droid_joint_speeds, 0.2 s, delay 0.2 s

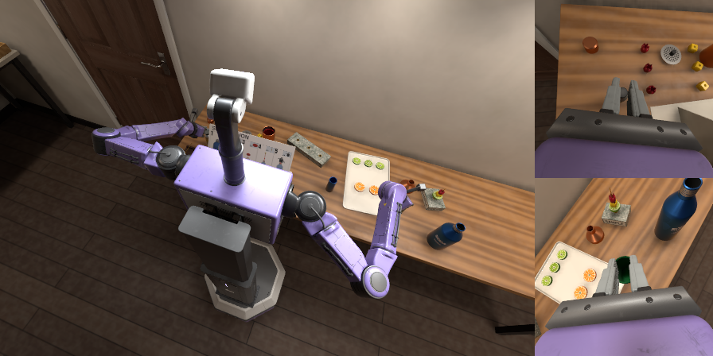R joints 116 130 63 126 15 81 34, 352 -629 214, 43 -54 -72, -78 -62 0, 23. L joints 94 93 55 118 40 26 30, 493 388 106, 67 -16 -72, -24 -97 0, 17. Torso joints 834. Base. Camera -336 -223 1204, 51 15 -85, 33 -94 3

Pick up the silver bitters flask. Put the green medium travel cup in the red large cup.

[0.11, -0.32, 0.02, 0.17, 0.35, -0.03, -0.24, 0.72, 0.00, 0.00, 0.00, 0.00, 0.00, 0.00, 0.00, 0.90, 0.000, 0.000, 0.000, 0.00]
